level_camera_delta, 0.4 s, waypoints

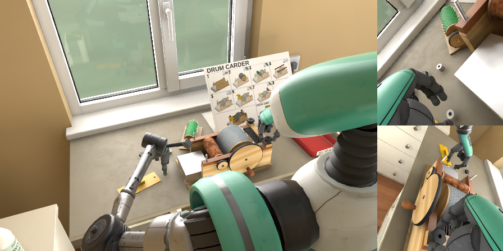R 253 668 808, 1 100 -1, -100 1 -5, 11, tips 15 29 124, 15 67 126, 7 44 71, -10 41 64, -21 40 58. L -128 759 785, -2 100 -1, 5 -1 -100, 30, tips 15 -25 124, 23 -69 125, 6 -69 125, -10 -40 66, -21 -39 60. Base. Camera 1655, -3 59 80, 100 5 0

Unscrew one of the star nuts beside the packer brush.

R500501501500500500508t501495500i500505500m500500499r500500500l500500500 L500500500500500500499t500500500i500500500m500500500r500500500l500500500 B500500500
